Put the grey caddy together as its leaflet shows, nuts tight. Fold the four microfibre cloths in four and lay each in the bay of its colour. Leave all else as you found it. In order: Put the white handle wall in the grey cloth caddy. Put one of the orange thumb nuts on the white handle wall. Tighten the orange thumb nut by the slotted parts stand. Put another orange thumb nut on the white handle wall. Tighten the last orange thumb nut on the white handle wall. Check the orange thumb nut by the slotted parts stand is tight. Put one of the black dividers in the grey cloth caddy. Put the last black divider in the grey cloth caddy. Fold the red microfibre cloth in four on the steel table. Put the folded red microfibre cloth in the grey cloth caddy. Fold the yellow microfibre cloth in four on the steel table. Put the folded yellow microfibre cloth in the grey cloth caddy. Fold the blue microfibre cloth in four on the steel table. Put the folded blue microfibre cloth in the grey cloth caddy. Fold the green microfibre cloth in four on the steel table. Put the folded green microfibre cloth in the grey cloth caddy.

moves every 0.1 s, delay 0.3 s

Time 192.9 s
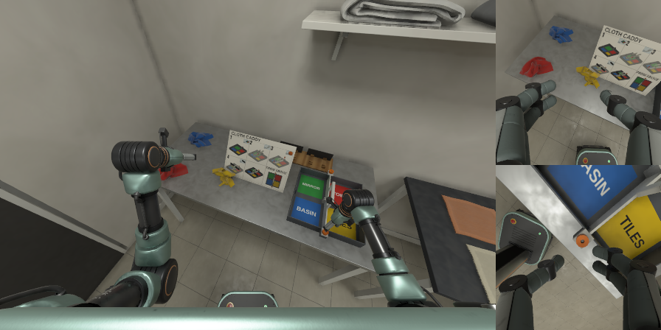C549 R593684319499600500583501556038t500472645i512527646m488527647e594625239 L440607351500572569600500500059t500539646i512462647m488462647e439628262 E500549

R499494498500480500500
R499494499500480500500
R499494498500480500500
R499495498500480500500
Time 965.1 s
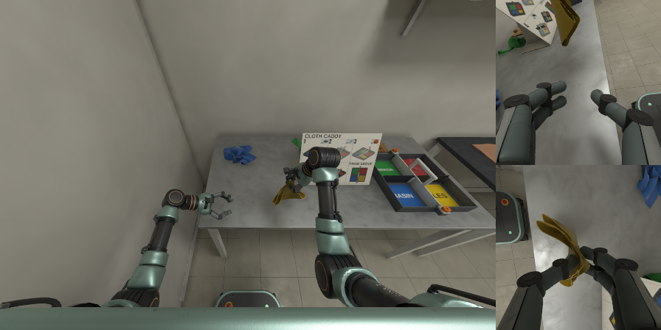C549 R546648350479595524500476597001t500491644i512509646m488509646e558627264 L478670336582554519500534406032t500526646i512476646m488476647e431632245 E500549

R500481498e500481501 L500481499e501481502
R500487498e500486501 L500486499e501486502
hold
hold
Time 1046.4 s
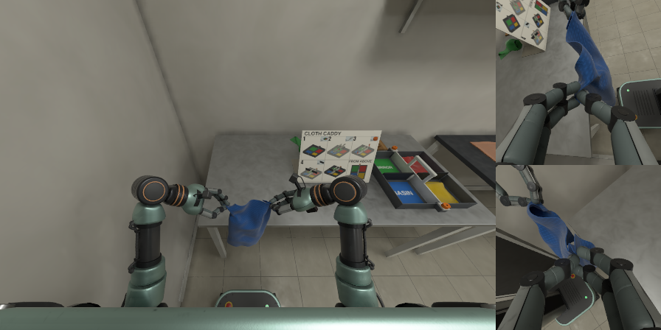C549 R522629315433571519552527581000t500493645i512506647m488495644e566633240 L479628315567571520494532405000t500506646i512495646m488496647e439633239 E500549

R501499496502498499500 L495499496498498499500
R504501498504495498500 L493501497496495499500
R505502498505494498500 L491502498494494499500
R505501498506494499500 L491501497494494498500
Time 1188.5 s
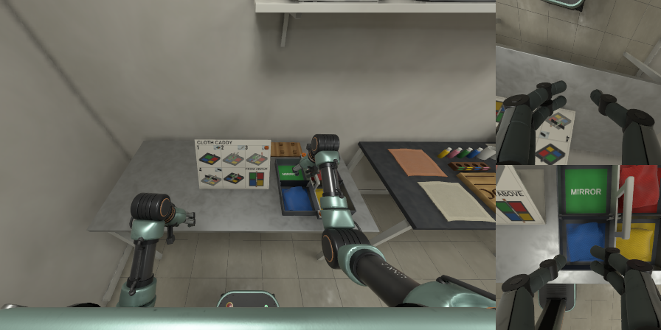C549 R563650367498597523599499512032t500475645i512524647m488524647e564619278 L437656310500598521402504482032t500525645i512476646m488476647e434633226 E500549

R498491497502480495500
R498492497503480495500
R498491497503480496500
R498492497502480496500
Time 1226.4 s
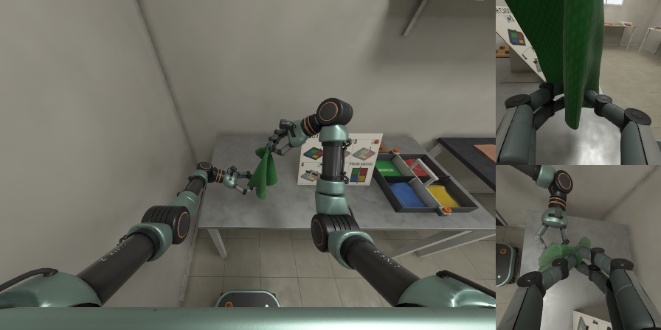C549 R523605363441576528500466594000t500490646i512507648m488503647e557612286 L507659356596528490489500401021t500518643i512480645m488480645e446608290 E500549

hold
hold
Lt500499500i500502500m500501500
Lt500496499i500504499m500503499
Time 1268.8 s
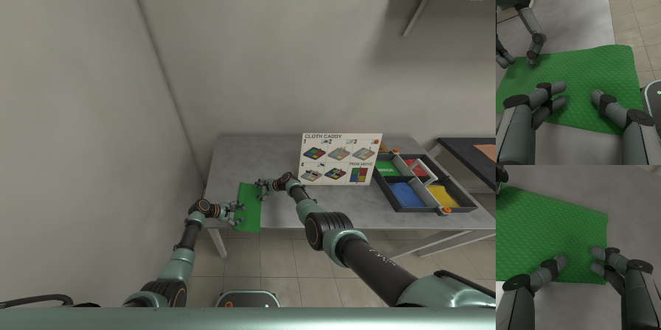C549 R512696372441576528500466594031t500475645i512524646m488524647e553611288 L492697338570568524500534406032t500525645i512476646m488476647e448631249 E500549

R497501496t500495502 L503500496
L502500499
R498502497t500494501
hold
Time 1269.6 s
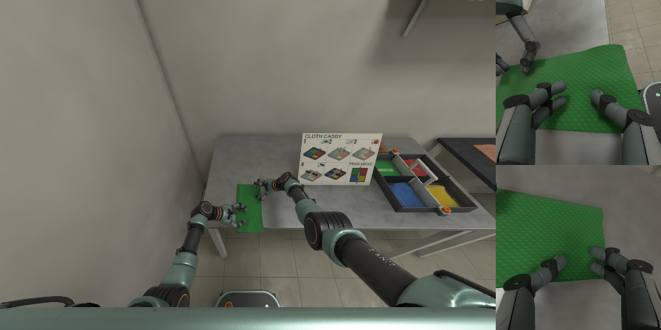C549 R511696372441576528500466594031t500475646i512524646m488524647e552611288 L494697336570568524500534406032t500525645i512476646m488476647e450631247 E500549

R503481497t500489500 L498481499501500500500t500505500
R504480496t500500499 L497482498
R508486484504500501500t500505499m500501500 L491487494505500500500
R512492472507499503500t500506499 L484493492510501499500t500499500
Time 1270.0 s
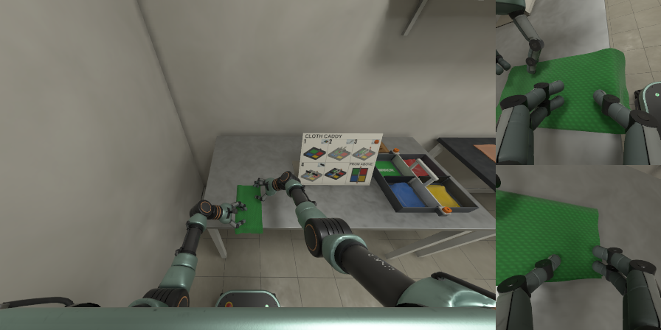C549 R512693371441576528500466594047t500464646i512528646m488528647e552616282 L493692336569568524500534406042t500531645i512472646m488472647e450632244 E500549

R515496461509498504500 L479497488513501499500
R517494456511498504500t500502500 L476495487515501499500
R518494453512498504500 L475495486516501499500
R520494451513498505500 L474495486517501498500
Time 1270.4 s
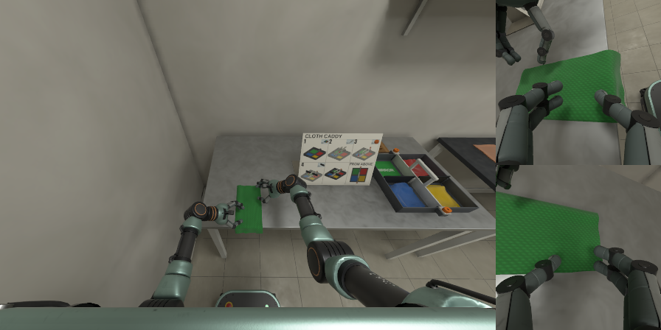C549 R516689364440573532500460592043t500468645i512529646m488529647e554623271 L489689334570565530499542409042t500531645i512471646m488471647e448632240 E500549

R518497452514497505500 L477498484516501498500
R512502454516497504500 L486502482515501498500
R507507456518497504500 L494506480515500499500
R505509455519497503500 L497508479515500499500
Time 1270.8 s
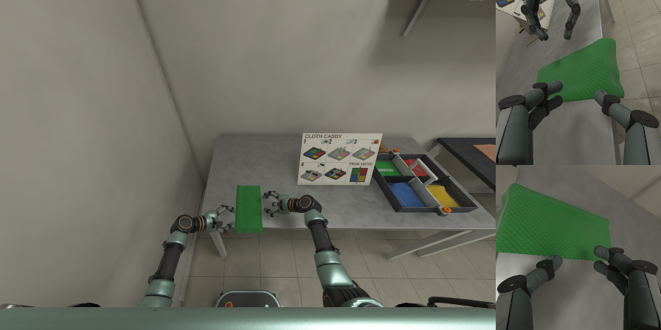C549 R524686343434562543500443582042t500470645i512529646m488529647e562633241 L478687328572554544499564423042t500530645i512471646m488471647e436633227 E500549

R505510455520497503500 L497508478515500499500
R505509455520497503500 L496507478515501499500
R505512460518497503500 L496510479515501500500
R502515472515498501500 L499513483514500500500
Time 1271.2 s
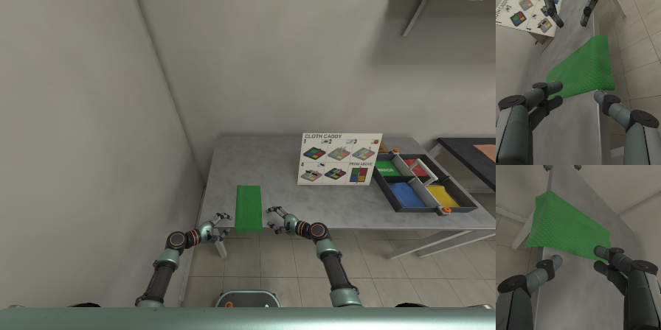C549 R527689326430546554500424565042t500470645i512529646m488529647e567632221 L476690321573543553500578438042t500530645i512471646m488471647e434631217 E500549

R499518482513499500500 L501517487512500500500
R497519486512500500500 L503519489511500500500
R497520487512500500500 L503519489512500500500
R497520486512500500500 L503519488512500500500
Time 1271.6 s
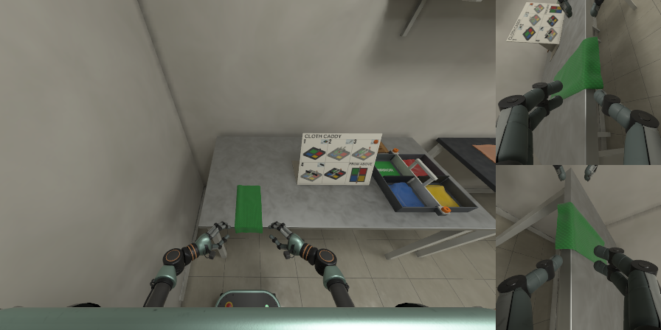C549 R528695314427532561500412547042t500470645i512529646m488529647e568630214 L475695314573532560500589454042t500530645i512471646m488471647e434631214 E500549

R497516488510500500500 L502515490510500500500
R498509493 L501508494
hold
hold
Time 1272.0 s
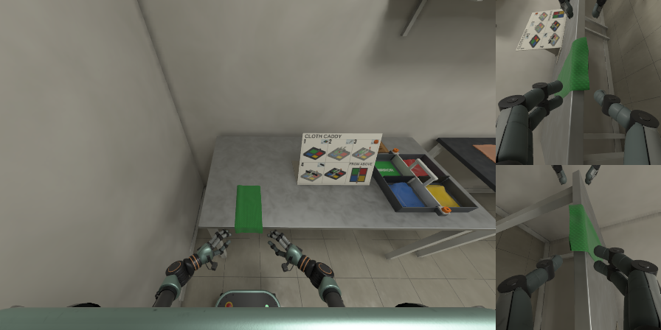C549 R527703309427522565501405532042t500470645i512529646m488529647e566631217 L476702310573522564500595468042t500530645i512471646m488471647e436632218 E500549

hold
R496500507 L504502506
R491501514 L507505513
R488502519 L510506518500501500500
R487503519 L509506519
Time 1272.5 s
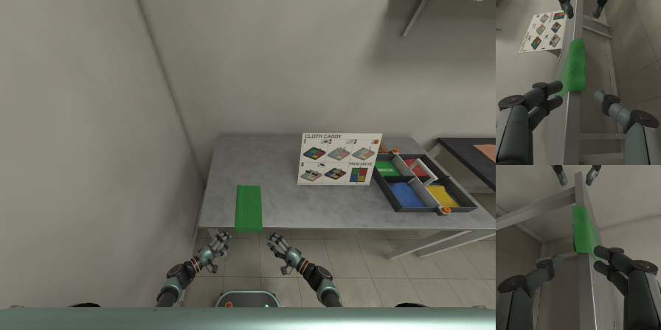C549 R526703308427521565500405531042t500470645i512529646m488529647e565632218 L476703309573521565500595469042t500530645i512471646m488471647e436632219 E500549

R487502519500499499500 L510505519
R488501518 L510504517
R487499516 L512501515
R486498514 L513498513
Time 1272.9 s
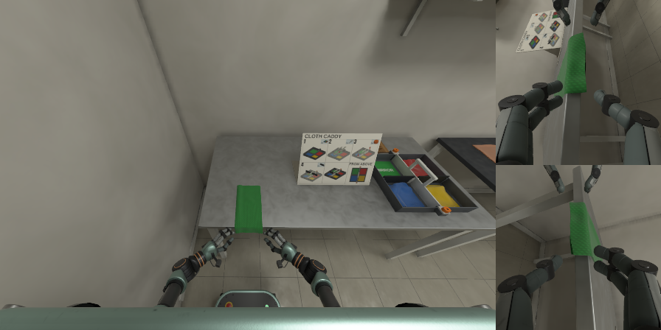C549 R521704316427521565500405531042t500470645i512529646m488529647e562633226 L480705316574521564500595469042t500530645i512471646m488471647e439633228 E500549

R490494509 L510494508
R496491502 L504490502
R500490497 L500487497
R501490498 L499486496
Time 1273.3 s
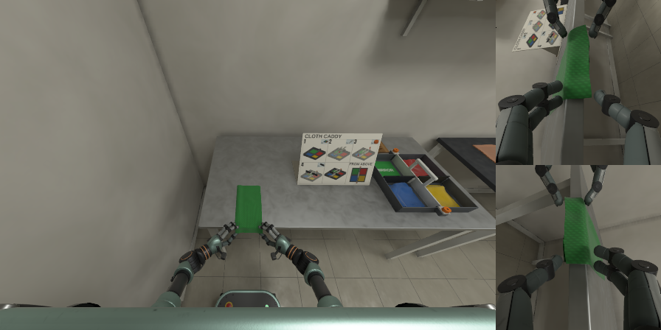C549 R516704323427521565500405531042t500470645i512529646m488529647e559633231 L485706323574521564500595469042t500530645i512471646m488471647e441633233 E500549

R500490499 L499487497
R500490499 L500488499
L500492499
hold
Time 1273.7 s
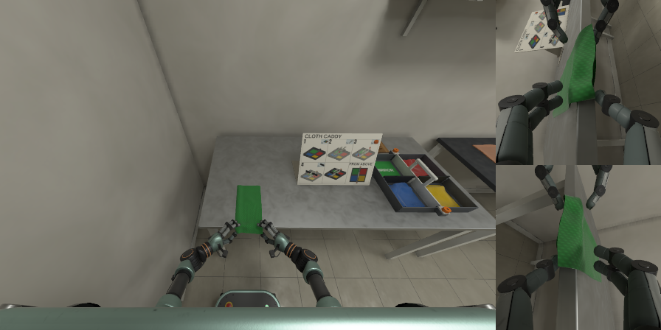C549 R516701323427522565499405531042t500470645i512529646m488529647e559633227 L485701323574521564500595469042t500530645i512471646m488471647e441633228 E500549

R500499499
hold
hold
L500499497
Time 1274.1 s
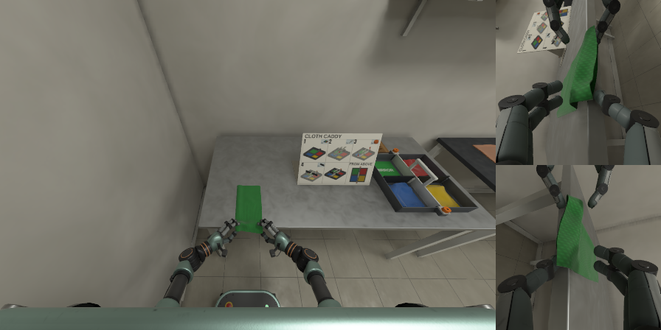C549 R516699322427522565499405531042t500470645i512529646m488529647e559633225 L485699322574521564500595469042t500530645i512471646m488471647e442633226 E500549

L500499495
L500499493
L500499493
L500499493
L500499493
hold
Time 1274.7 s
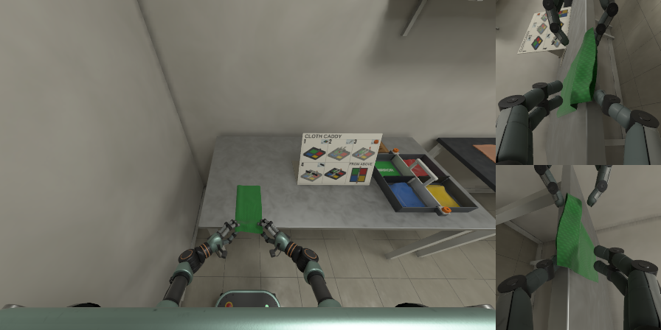C549 R516699322427522565499405531042t500470645i512529646m488529647e559633225 L485699321574521564500595469042t500530645i512471646m488471647e442633224 E500549

hold
hold
hold
L500500502
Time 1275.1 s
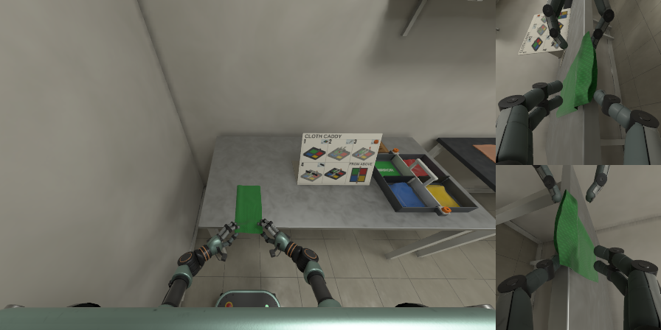C549 R516699322427522565499405531042t500470645i512529646m488529647e559633225 L485698319574521564500595469042t500530645i512471646m488471647e442632223 E500549

L499501505
L499501508
L499500507
L500497506
L501495503
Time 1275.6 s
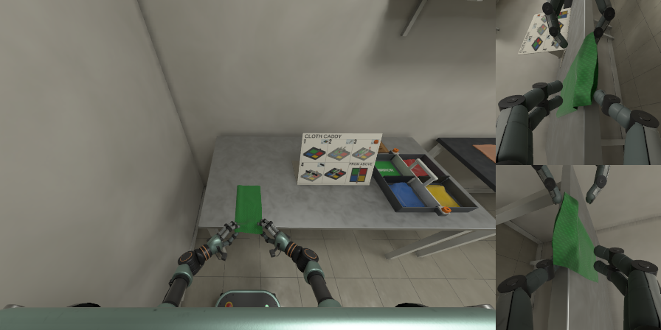C549 R516699323427522565499405531042t500470645i512529646m488529647e559633226 L485699320574521564500595469042t500530645i512471646m488471647e441633225 E500549

hold
L501498499
hold
hold
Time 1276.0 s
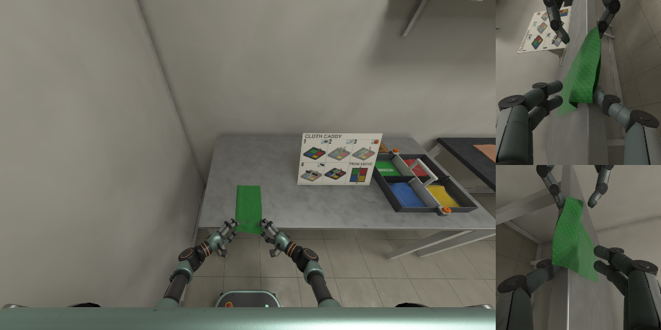C549 R516699322427522565499405531042t500470645i512529646m488529647e559633225 L485698323574521564500595469042t500530645i512471646m488471647e442633226 E500549

R500500499t500502500i500499500m500499500 L500501497t500498500i500501500m500502500
Rt500506499i500496499m500495499 L500502494t500494499i500504500m500505499
R500500499t500501500i500499500m500499500 L500503491t500495500m500505500
R500500499t500505499i500496499m500495499 L500502492t500496500i500504500m500505500
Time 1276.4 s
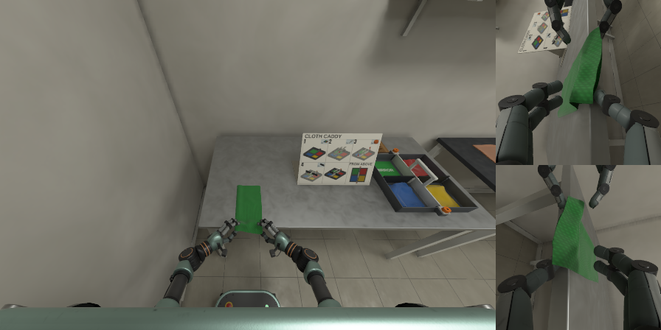C549 R516699322427522565499405531041t500470645i512529646m488529647e559633225 L485698322574521564500595469041t500530645i512471646m488471647e442633226 E500549

Rt500502501i500498501m500498501 L500502494t500496500i500504500m500504500
R500500499t500504500i500496500m500496500 L500501496t500496500i500504500m500505500
R500500499t500504501i500496501m500496501 L500501497t500496500i500504500m500505500
R500501499t500505500i500496500m500495500 L500501498t500496500i500504500m500505500
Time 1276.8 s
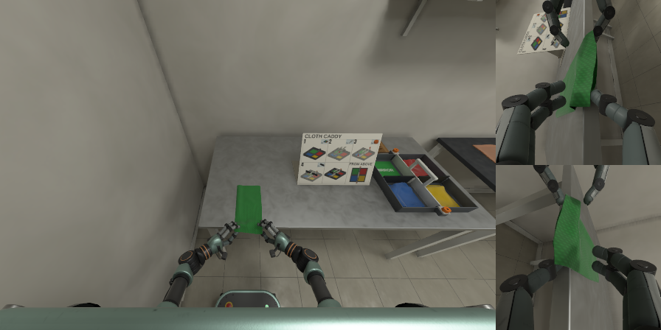C549 R516699322427522565499405531033t500475645i512525646m488525646e559633226 L485699320574521564500595469031t500524645i512476646m488477646e442633224 E500549

Rt500504500i500496500m500495500 L500501499t500496500i500504500m500505500
R500500499t500503499m500497499 L500501501t500496500i500504500m500505500
R500500498t500508497i500494498m500494498 L500500503t500496500i500504500
Rt500505500i500495500m500495500 L500499504i500504500
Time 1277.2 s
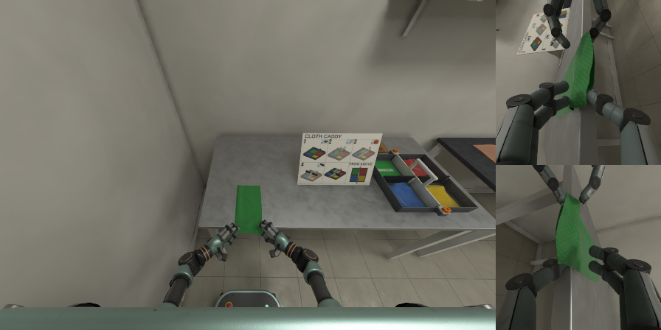C549 R516700322427522565499405531024t500479646i512521647m488520647e559633226 L485700319574521564500595469021t500519645i512480646m488482646e442633224 E500549

R500501499t500503501 L500498505t500497499i500502499m500503499
Ri500497501 L500498504t500491497i500507498m500508498
R500500499t500502499i500498499m500498499 L500499502t500486494i500510496m500512496
Rt500508497i500494498m500494498 Lt500487495i500510497m500511496
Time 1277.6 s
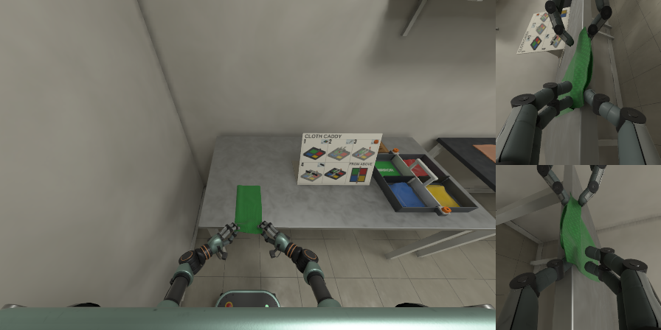C549 R516700322427522565499405531013t500485645i512516646m488515646e559633226 L485700321574521564500595469013t500515645i512485646m488486646e442633226 E500549

Rt500500501i500499500m500500501 Lt500493498m500506498
Rt500498501m500501501 Lt500497500i500502500m500503499
Rt500495502 Lt500499501i500501501m500502500
Lt500501501i500500501m500502500
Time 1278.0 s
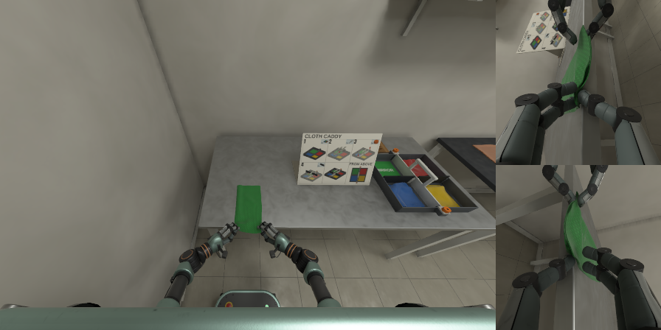C549 R516700322427522565499405531006t500489644i512512645m488512645e559633226 L485700321574521564500595469000t500507642i512490644m488492645e442633227 E500549

Rt500499500m500501500 Lm500501501
Lm500501500
Rt500505500i500497501m500496500 Lm500502500
Ri500496500m500495500 Lt500495498i500505499m500505498
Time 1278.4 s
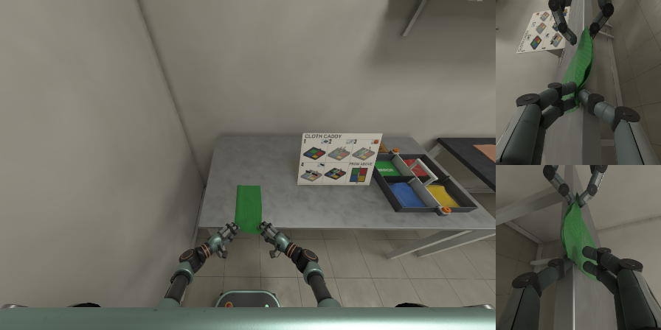C549 R516700322427522565499405531012t500485645i512513646m488514647e559633226 L485700321574521564500595469001t500509644i512490646m488492646e442633226 E500549

Rt500505500i500495500m500495500 Lt500489495i500509497m500509496
Rt500506500i500495500m500495500 Lt500488494i500510496m500510495
Rt500506499i500495500m500495500 Lt500488494m500511495
Rt500507499i500495500m500495500 Lt500488494i500509496
Rt500507499i500494500m500494500
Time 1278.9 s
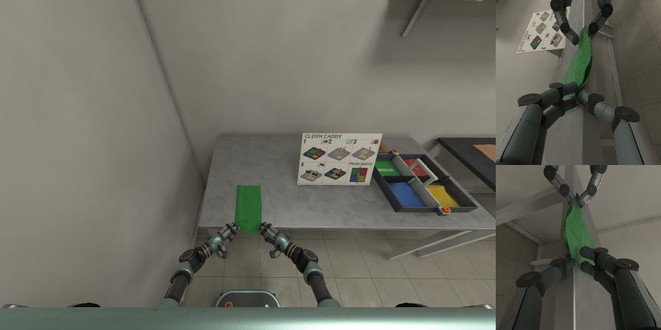C549 R516700322427522565499405531003t500489646i512509647m488509647e559633226 L485700322574521564500595469000t500508644i512492645m488493646e442633227 E500549

Rt500504498i500494499m500493499
Rt500505498i500497499m500496498
Rt500512495i500492496m500491496
Rt500518492i500488494m500487494
Rt500522489i500485492m500484492
Ri500486493 L500499500
